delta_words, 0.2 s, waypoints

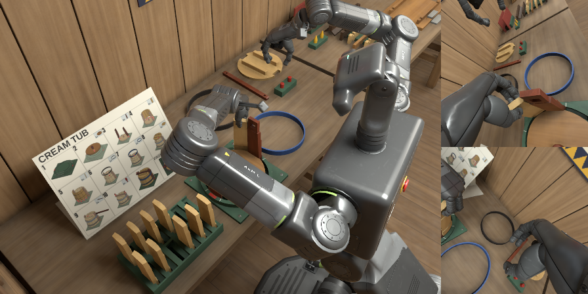R 152 844 1128, 0 100 0, -92 0 38, 40, tips 15 20 124, 24 74 126, 6 74 125, -10 40 66, -22 39 59. L 27 956 964, 1 100 4, -28 4 -96, 10, tips 15 -34 124, 24 -59 124, 6 -58 125, -10 -43 56, -22 -42 51. Base. Camera 1146, -3 74 67, 100 4 0

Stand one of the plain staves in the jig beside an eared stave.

R right 0t500499500r500500500l501500500 L right 1 down 13 tipaway 0 close 10t500487496i499506498m500508496r499500499l500500500 B500500500
